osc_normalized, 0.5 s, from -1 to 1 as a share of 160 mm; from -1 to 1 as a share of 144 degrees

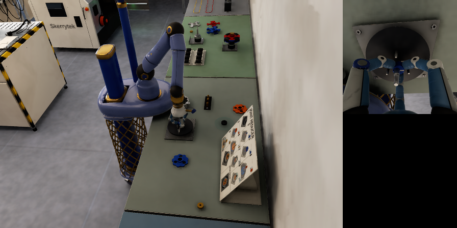R 283 -192 47, 0 1 -100, -56 -83 -1, 19, tips 0 -19 132, 13 7 132, -16 9 131. Base. Camera 550 -1479 1249, -18 74 -65, 98 16 -9

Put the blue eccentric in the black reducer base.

[0.000, -0.001, -0.095, 0.000, 0.000, 0.000, 0.95, 0.000, -0.022, 0.009, 0.028, 0.015, 0.018, -0.028, 0.021, 0.018, 0.000, 0.000, 0.000]
